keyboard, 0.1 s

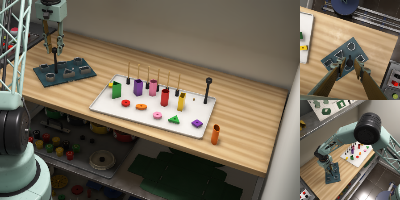R -391 988 1787, 0 100 0, -97 0 24, 38. Base. Camera 1987, 4 57 82, 100 -7 0

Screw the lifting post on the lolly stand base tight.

> x38
